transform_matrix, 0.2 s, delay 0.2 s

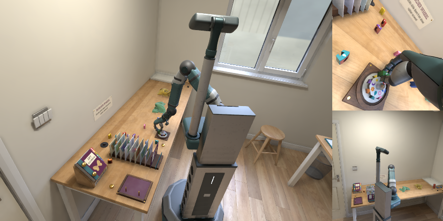R 266 350 43, 1 -15 -99, 43 89 -13, 9, tips 14 34 125, 22 58 126, 4 59 125. Base. Camera -870 455 967, 84 -11 -53, -7 -99 9
matrix: -0.904 0.428 0.006 0.266 0.422 0.894 -0.148 0.350 -0.069 -0.131 -0.989 0.043; gripper: 0.009; thumb: 0.014 0.034 0.125; index: 0.022 0.058 0.126; middle: 0.004 0.059 0.125
base: 0.000 0.000 0.000

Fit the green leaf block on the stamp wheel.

matrix: -0.904 0.428 0.007 0.266 0.422 0.894 -0.147 0.350 -0.069 -0.130 -0.989 0.043; thumb: 0.014 0.033 0.125; index: 0.022 0.059 0.126; middle: 0.004 0.060 0.125
